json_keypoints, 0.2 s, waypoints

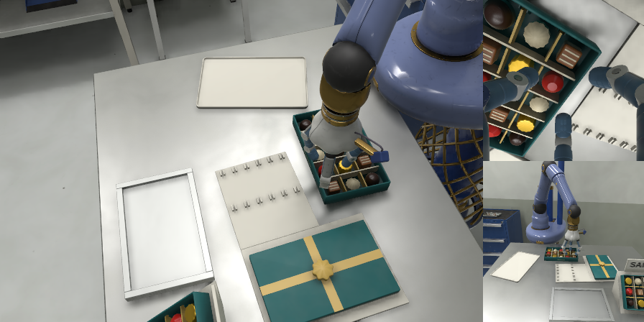R 398 288 964, 1 0 -100, 99 12 1, 54, tips 0 -35 147, 30 17 147, -30 17 147. Camera 580 743 1657, -2 -58 -82, -99 12 -6
{"arm": {"points": [397.6, 288.3, 1084.2, 361.8, 283.4, 964.0, 435.1, 292.0, 964.4], "thumb": [0.0, -34.7, 147.1], "index": [30.5, 17.5, 146.6], "middle": [-30.3, 17.3, 146.5]}}

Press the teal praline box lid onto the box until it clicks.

{"arm": {"points": [396.7, 288.3, 1084.2, 360.5, 283.4, 964.1, 433.9, 292.0, 964.4], "thumb": [0.0, -34.6, 147.1]}}
